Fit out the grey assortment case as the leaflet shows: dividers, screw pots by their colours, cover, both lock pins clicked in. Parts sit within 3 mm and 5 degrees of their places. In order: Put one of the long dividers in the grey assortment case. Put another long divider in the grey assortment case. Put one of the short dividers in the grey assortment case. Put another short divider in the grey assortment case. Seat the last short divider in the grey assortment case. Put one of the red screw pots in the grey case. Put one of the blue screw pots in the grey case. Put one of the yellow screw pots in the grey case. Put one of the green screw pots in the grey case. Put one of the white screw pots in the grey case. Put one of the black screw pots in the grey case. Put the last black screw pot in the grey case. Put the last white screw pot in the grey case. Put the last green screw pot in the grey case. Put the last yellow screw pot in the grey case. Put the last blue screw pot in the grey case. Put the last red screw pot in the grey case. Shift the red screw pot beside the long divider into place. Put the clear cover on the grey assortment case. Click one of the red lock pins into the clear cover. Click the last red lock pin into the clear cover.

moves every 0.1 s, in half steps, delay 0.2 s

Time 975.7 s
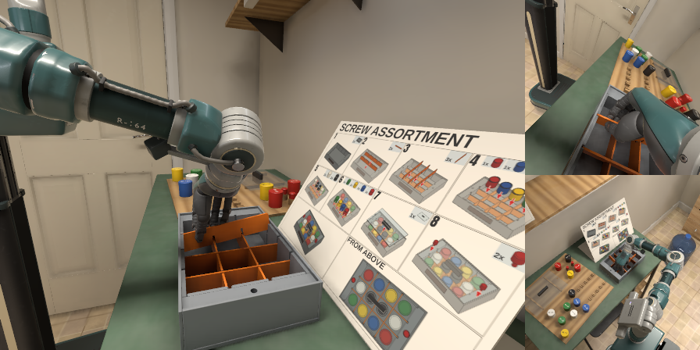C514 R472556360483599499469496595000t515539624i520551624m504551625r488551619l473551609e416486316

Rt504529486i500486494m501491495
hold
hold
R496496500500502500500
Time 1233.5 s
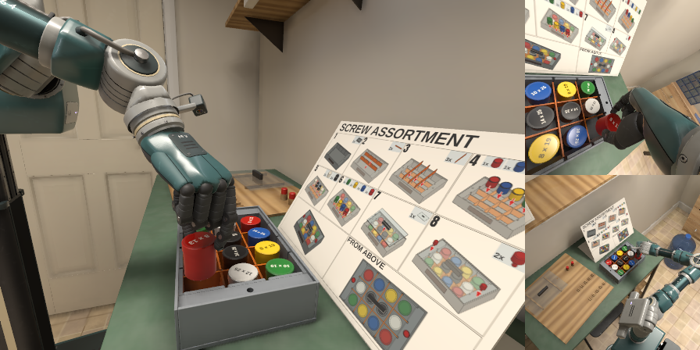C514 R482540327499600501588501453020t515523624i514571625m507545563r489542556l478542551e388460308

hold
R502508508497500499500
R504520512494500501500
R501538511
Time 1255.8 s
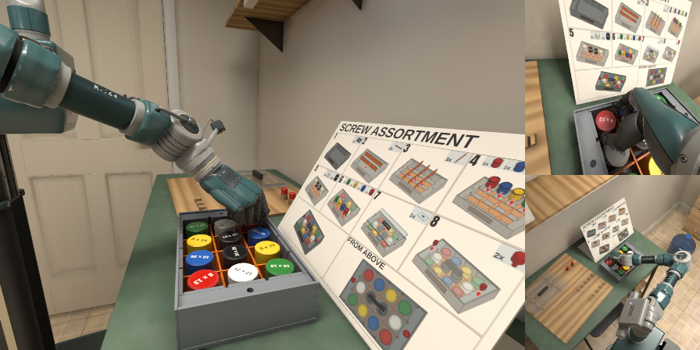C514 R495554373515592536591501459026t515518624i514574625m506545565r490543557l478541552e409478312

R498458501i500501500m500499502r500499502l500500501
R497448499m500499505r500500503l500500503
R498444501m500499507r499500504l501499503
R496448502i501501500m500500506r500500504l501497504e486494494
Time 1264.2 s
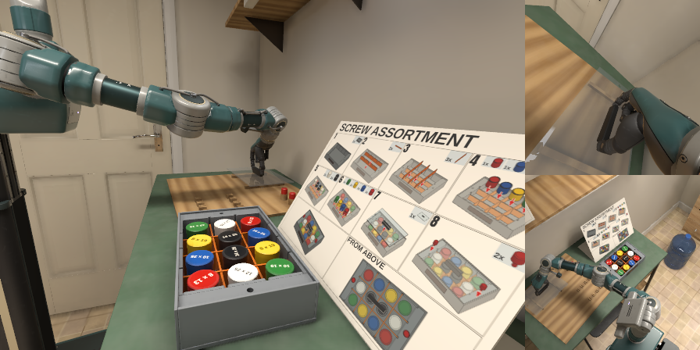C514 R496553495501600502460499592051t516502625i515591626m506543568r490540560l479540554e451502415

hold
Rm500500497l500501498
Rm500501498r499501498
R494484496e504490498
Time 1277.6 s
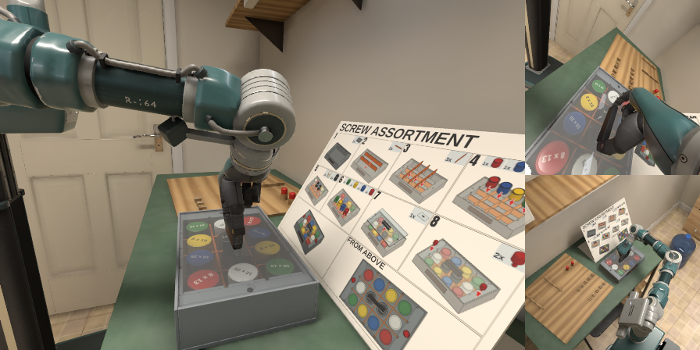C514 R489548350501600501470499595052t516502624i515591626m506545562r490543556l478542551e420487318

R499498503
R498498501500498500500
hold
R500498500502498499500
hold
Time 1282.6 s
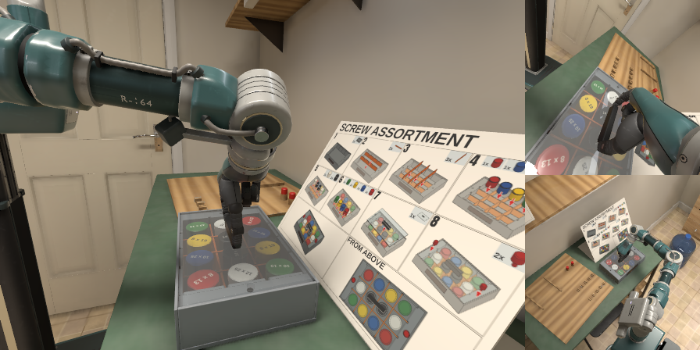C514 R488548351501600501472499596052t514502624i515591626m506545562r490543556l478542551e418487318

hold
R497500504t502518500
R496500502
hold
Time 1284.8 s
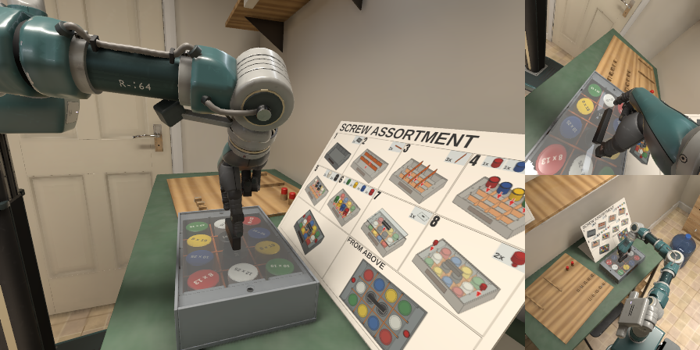C514 R488540351501600501472499596063t515494624i515599626m506543574r490541564l479539558e418485317

hold
hold
Ri501501500m500500504
Rt501498500i504504500m499502521
Rt501496499i507505499m498522542
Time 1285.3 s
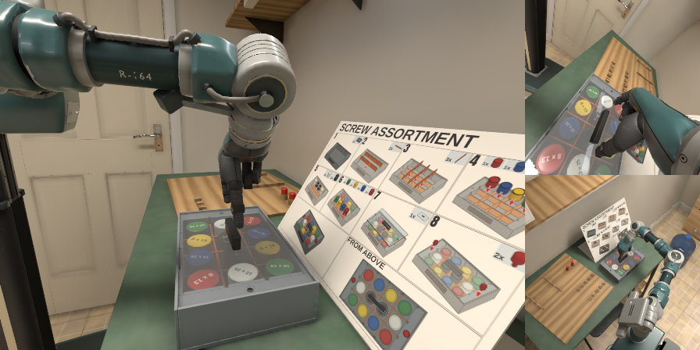C514 R489538351501600501472499596063t515494624i515599626m506543574r490541566l479539560e418485317

Rt500495499i507505499m500555545
Rt500496499m501554529
Rm502541509
Rm501518500
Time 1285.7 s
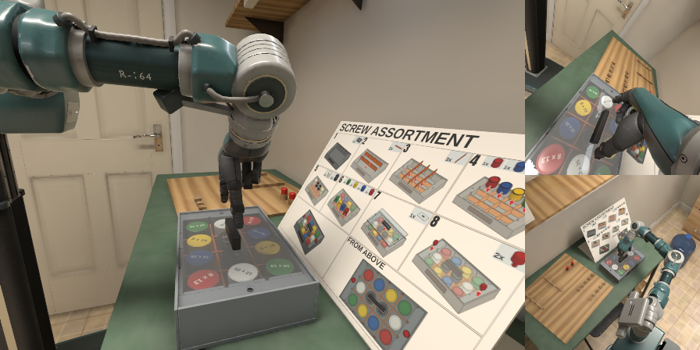C514 R489538351501600501472499596086t515490623i522603625m505577623r490541566l479539560e418485317

hold
R498498505t500502501i500497501m500497500
R507498528500504500500t500508501i500492501m500490500
R519498555499508498500t500511501i500488501m500489500
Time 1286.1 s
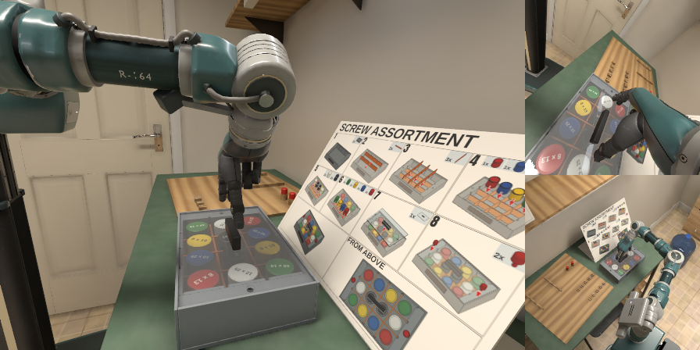C514 R489538351501600501472499596096t515488623i523605624m506605626r490541566l479539560e418485317

R533500582499514498500t500513501i500489500m500489500
R541500598499516498500i500490500m500489500
R544500608498518501500t500505499i500489500m500488500
R544498608500520500500t500503498i500489500m500488500
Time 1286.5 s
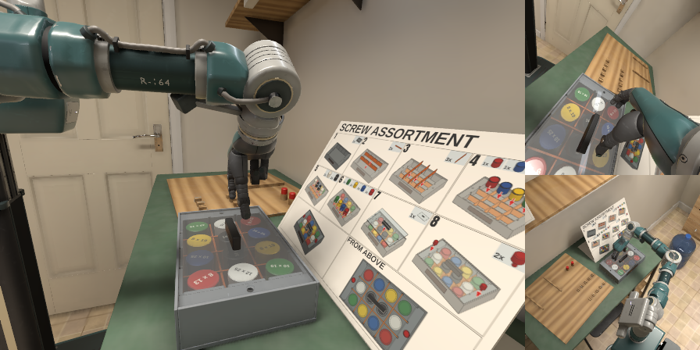C514 R494538363501600501479499598076t515501626i523592626m506592626r490541566l479539560e424490322

R543498606499520498500t500508499i501490499m500488499e550520549
R543498606499518498500t500511500i500489500m500487500e547516552
R544498608499518498500t500512500i500489500m500495500
R544500608499518498500t500511500i500495500m500495500
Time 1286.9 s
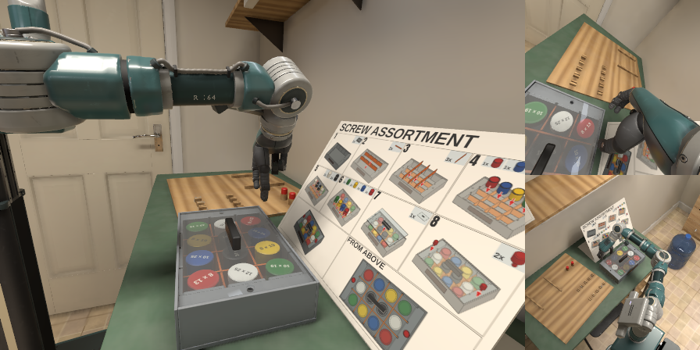C514 R503538385500600500492500600055t515508624i524579625m506577625r490541566l479539560e434494332

R541498607499520498500t500510500i500496500
R541498607500520500500t500502499i500497499m500495499
R543500606502518499500t499500500i500498500m500499500
R542506604501518497500t499500500
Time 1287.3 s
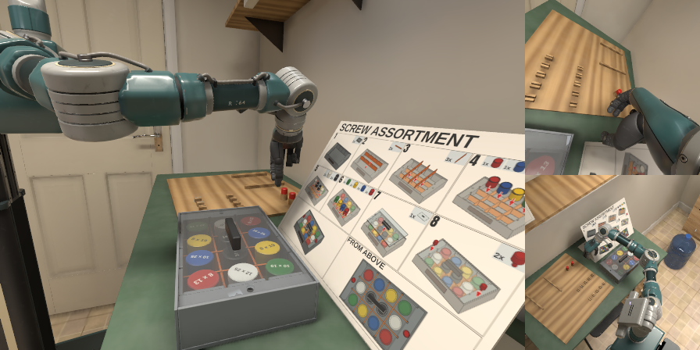C514 R513538407500600500506500600034t515521624i524571625m506570625r490541566l479539560e444498346

R538524593499516498500t500507500i500498500m500498500r500500499l500500499
R530544577499514498500t500502500i500501500m500501500r500499500l501500500e525512570
R516560546t501503500i500499500m500499500e512516546
R504558516i500501500m500501500
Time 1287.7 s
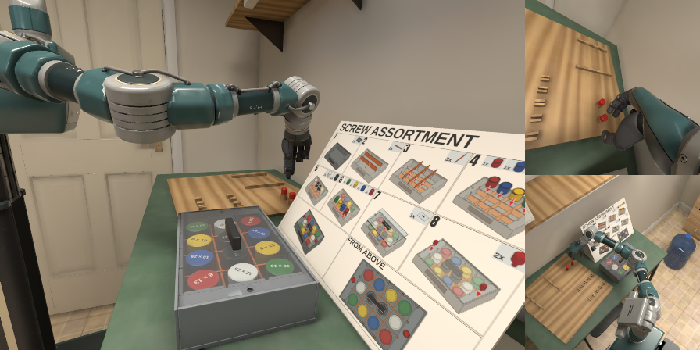C514 R521542428499600500517500598030t515524624i524568625m506568625r490541565l478539559e451500363

R496540497
hold
hold
hold
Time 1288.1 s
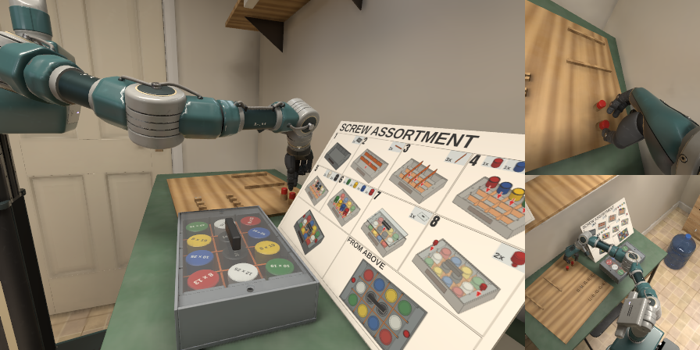C514 R523552431499600500520500598029t515525624i524569625m506569625r490540566l479539560e451503365

R502510504
R506522504
R504530503
R498528501
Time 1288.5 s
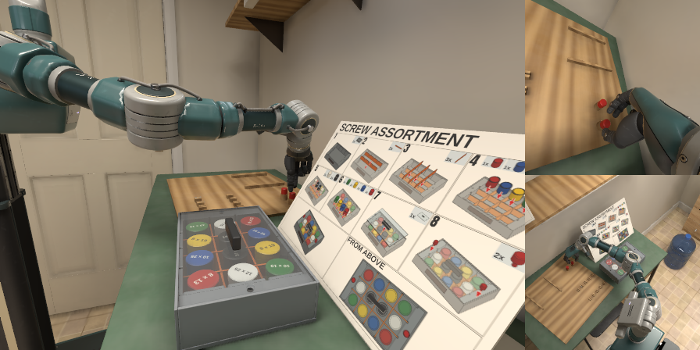C514 R524553432500600500520500598029t515525624i524569625m506569625r490540566l479539560e451504366

R496516500
hold
R496498502
R496498502
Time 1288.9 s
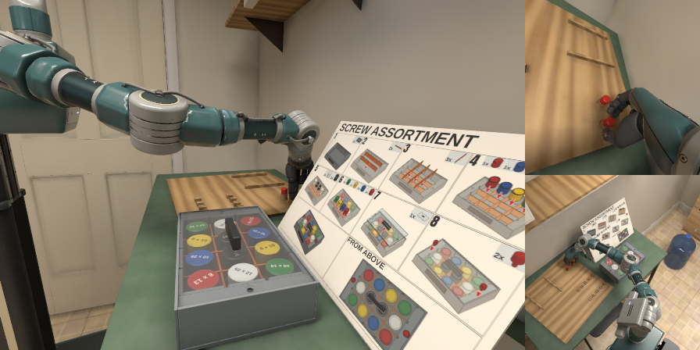C514 R524558432499600500520500598029t515525624i524569625m506569625r490540566l479539560e451505367

Rt500502500i500498500m500498500
Rt500505500i500496500m500495500
hold
Rt500504500i500496500m500495500
Rt500504500i500496500m500495500
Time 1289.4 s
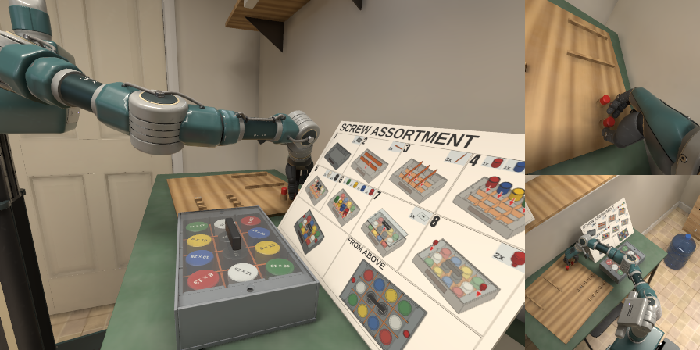C514 R524558432500600500520500598024t515528624i524566625m506566625r490540566l479539560e451505367

Ri500496500m500495500
Rt499504500i500496500m500495500
Rt499499500i500496500m500500499
Ri500495500m500501500
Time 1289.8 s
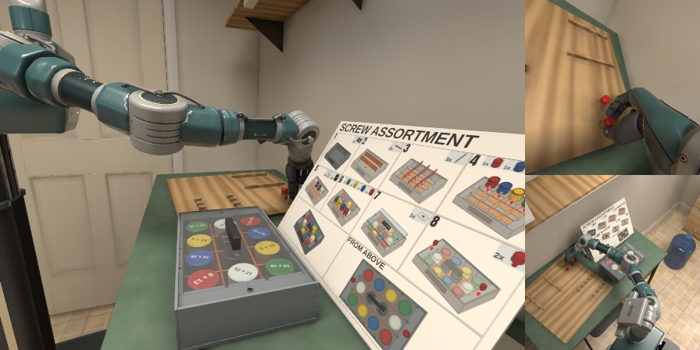C514 R524558432500600500520500598016t516531625i524562625m506561626r490540566l479539560e451505367

Rt500502499i500499500m500499499
Rt501508498m500496499l500500499
Rt501511498i499499499m500495499r500500497l500500498
R496494502t501508498m500496499l500500497
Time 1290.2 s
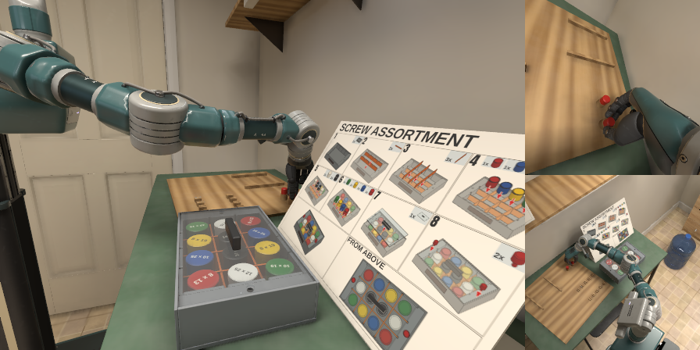C514 R524558432500600500520500598015t515530624i524559626m506561625r490540566l479539560e451505367

R496474502t501507498i499496498r500500497
R497446499m500495498r500500497l501500497
R496416497t501507498i500496499r500500497
R492404488t501508498l501501498
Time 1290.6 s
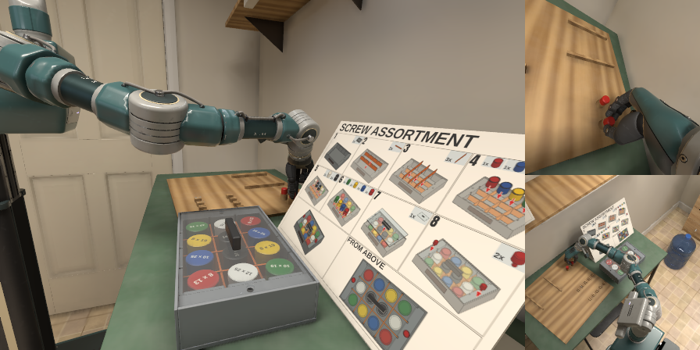C514 R524555432500600500520500598013t515532624i523560625m506560626r490540563l479539557e451503366

R479420459r500501497l500501498
R466450428e475478425
R458476405t500509498m499495498r500501498l500500498
R457490398t501510498m499494498r500501498l500501498
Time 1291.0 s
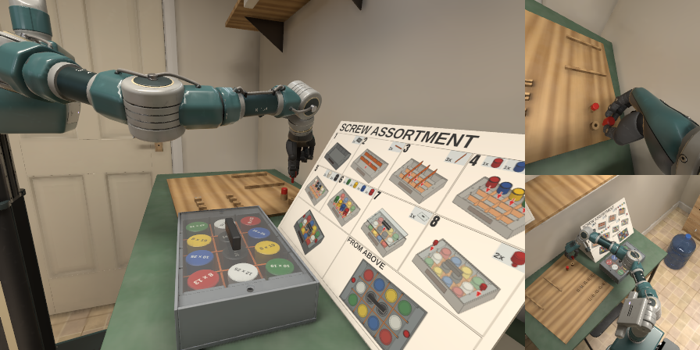C514 R522538427500600500520500598013t515532624i524560625m507560625r490540559l479540554e449498357

R457498398t501510497i499496498
R460500399
R463498400r499501499l500501499
R466498398
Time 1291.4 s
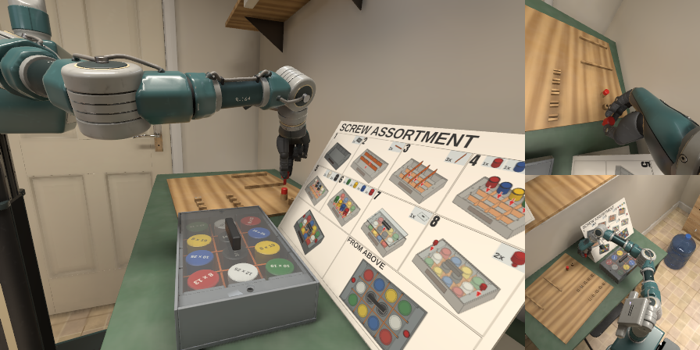C514 R514536405501600500520499598013t516532624i524560625m506560626r490541557l479541552e439496339

R469498395
R471498394499500503500
R472498396
R474498396501500502500
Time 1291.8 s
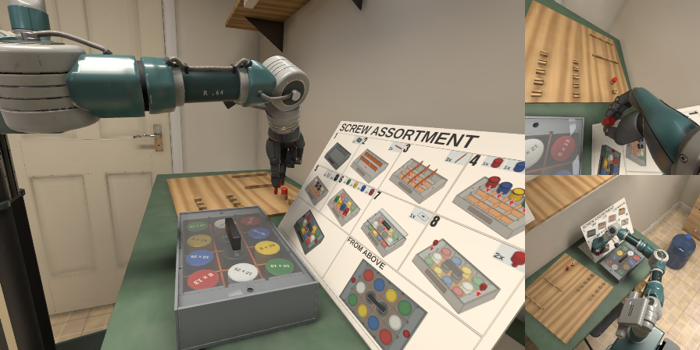C514 R508536383501600500520500598012t516532624i524560625m506560626r490542556l478542551e429492327

R478498395
R479498392
R480498394
R480498394
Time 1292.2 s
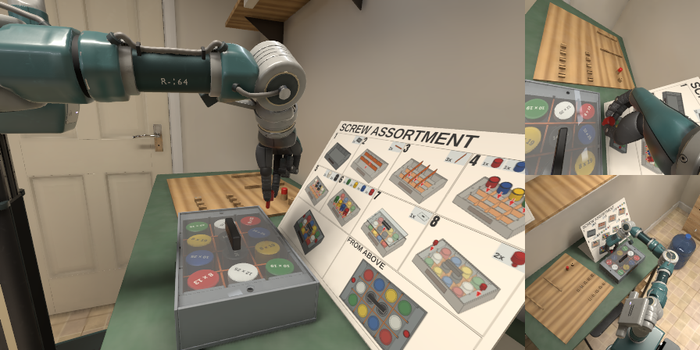C514 R504536361500600501520499598012t516532624i524560625m506560626r490542556l478542551e421487320

R482498395
R481500393t500509498i499496499m500494497r500501499
R480506395
R481512400
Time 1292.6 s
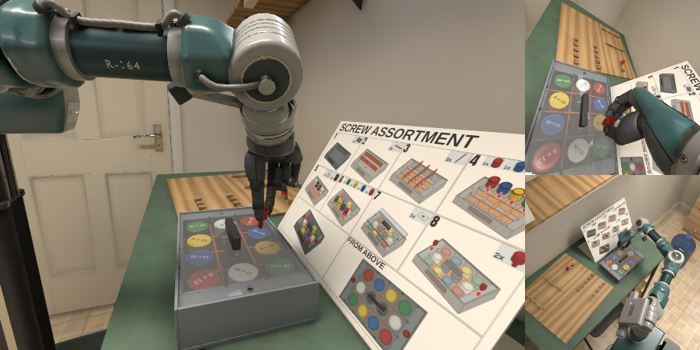C514 R500536339500600501520499598012t516532624i524560625m506560626r490542556l478542551e417484317

R486524429
R491534460
R493526486
hold
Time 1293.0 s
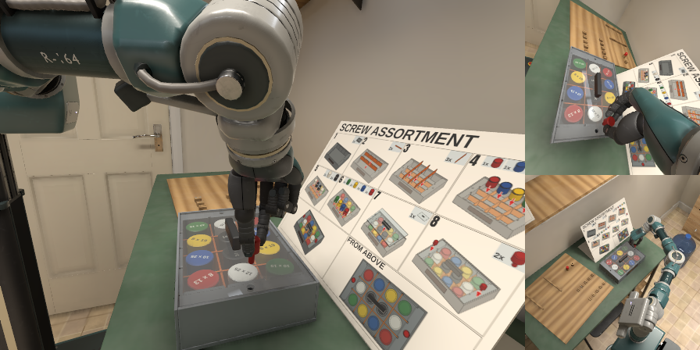C514 R498540321500600501520499598013t516532624i524559625m506559625r490543556l478542551e418486318

hold
hold
hold
hold
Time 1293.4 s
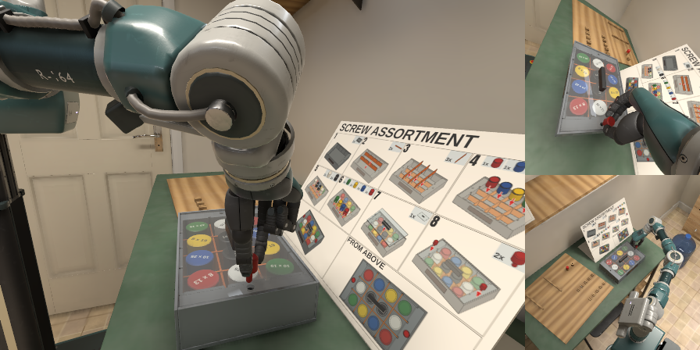C514 R497543319500600500520500598013t516532624i524559625m506559625r490543556l478542551e418486318

R497504504502500499500t499510497
R498508505503500501500
R497508504503500501500
R497506504
R496506502
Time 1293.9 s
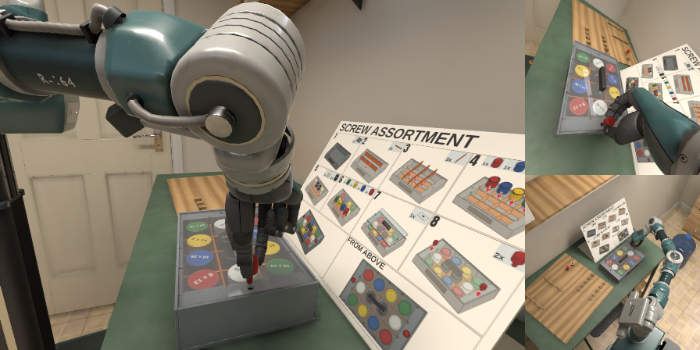C514 R498544320499600501520499598013t515532624i524559625m506559625r490543556l478542551e419488318

R496508502
R496508502
R495508503
R495508503
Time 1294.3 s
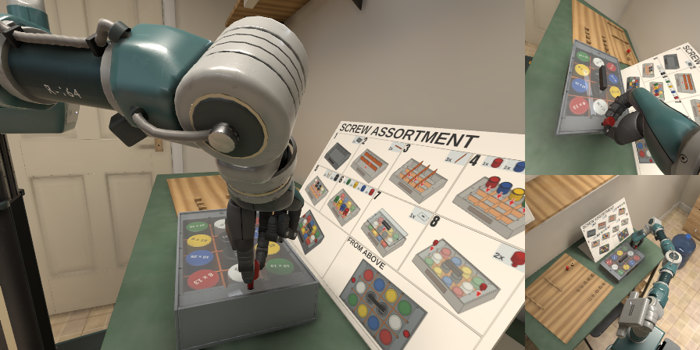C514 R498546320499600502520498598013t515532624i524559625m506559625r490543556l478542551e420488319

R495508503
hold
R496504502
R496504502
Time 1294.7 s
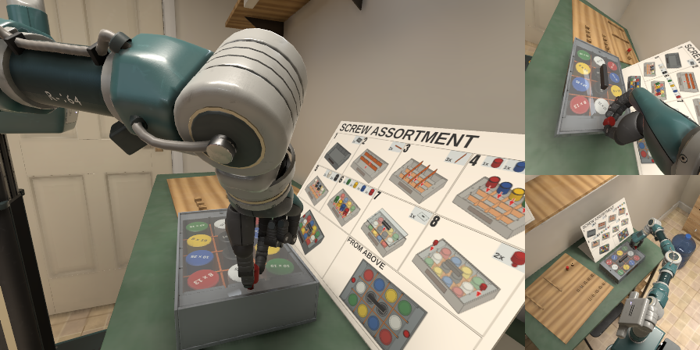C514 R498547320499600502520498598012t515532624i524559625m506559625r490543556l478542551e420489319

hold
Rt501513497i499495499m500493497r500500501
R495504503t502523492i498491497m500488494l500500501
R495510503t503530487i498487495m499485492
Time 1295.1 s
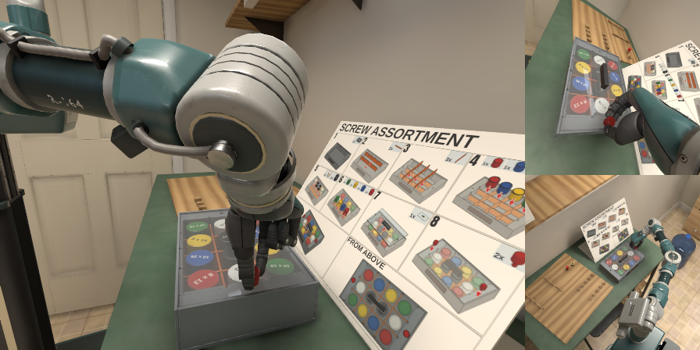C514 R498548320499600502520498598012t515532624i524559625m506559625r490543556l478542551e420489319

R496512502m499484492
R496514502t504530487i498487495
R497518504500500500500t503529488i497487495m499483492r500501499l501500499
R496520505
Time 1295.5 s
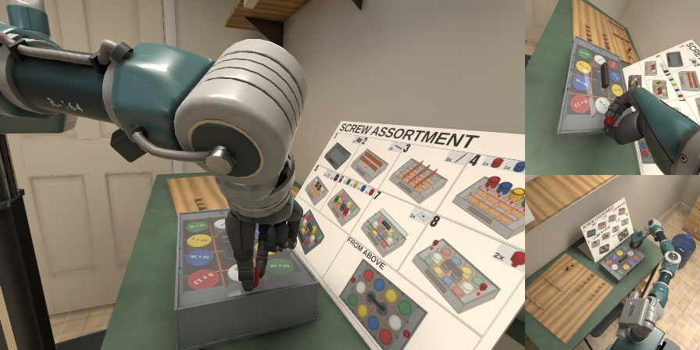C514 R498549320500600502520498598010t515534624i524558625m506559625r490543557l478542552e420489319

R497524504e506504508
R499526503
Rt503530487i498487495m502487494
hold
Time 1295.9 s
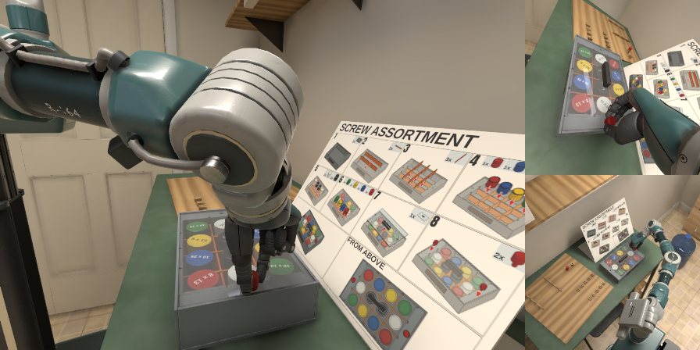C514 R498550320500600502520498598009t515534624i523558625m503558624r490543556l478542551e421489319

hold
R498514505
R498508505
R498500505
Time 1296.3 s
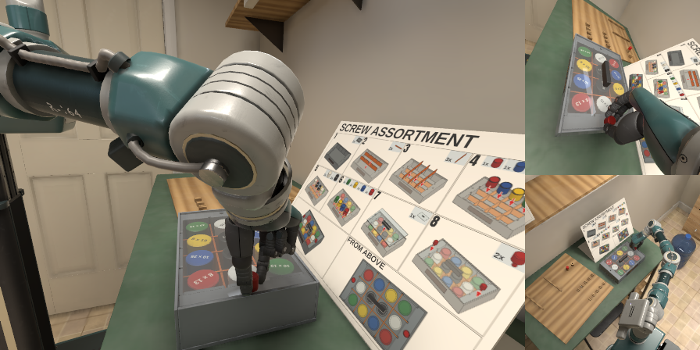C514 R498550320500600502521498598009t516534624i524559625m504558625r490543556l478542551e421489320

R498496505
R498494505
hold
hold
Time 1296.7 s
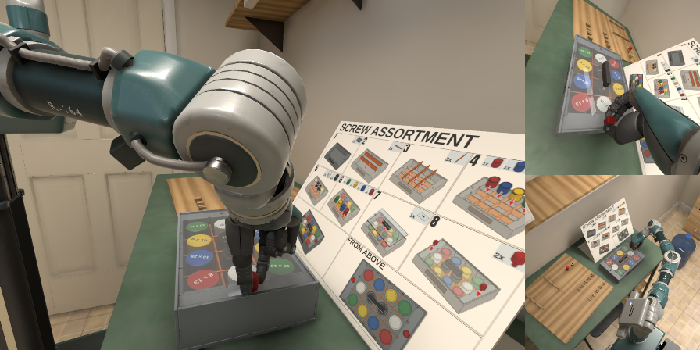C514 R498550320499600502520499598009t517534624i524559625m504558625r490543556l478542551e420489319

Rt501515495i498493498m501493497
Rt500500499i500499500m500499500
Rt500499500i500501500m500501500
Rt500499500i500502500m499502500
Rt500499500i500502500m500503500
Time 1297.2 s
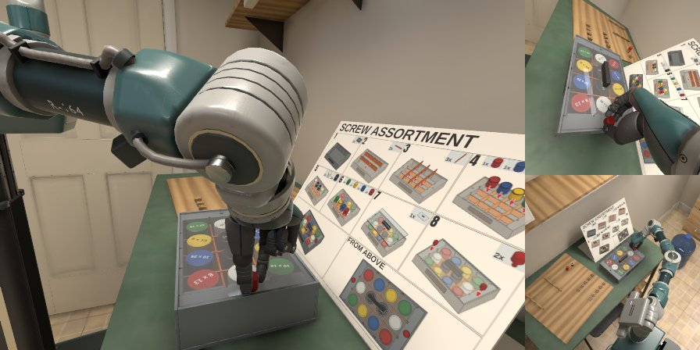C514 R498550320499600502520499598013t517531624i524560625m504559625r490543556l478542551e420489319

Ri500503500m500503500
Rt498493500i500508500m500508500r500498503l500499503
Rt498490500i500509500m501510500r500499503
Rr500498507l501498506
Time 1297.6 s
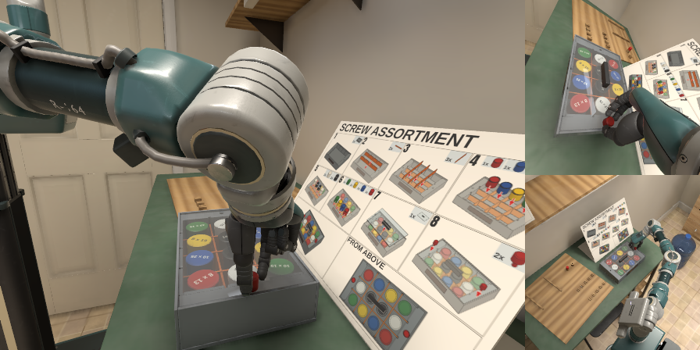C514 R498550320499600502520498598020t517529624i524564625m504563625r490543556l478542551e420489319

Rt499497500m502504500r500500504l500499504
Rr500499503l500500503
Ri499501500r500500502l500500502
R495484503t500501500
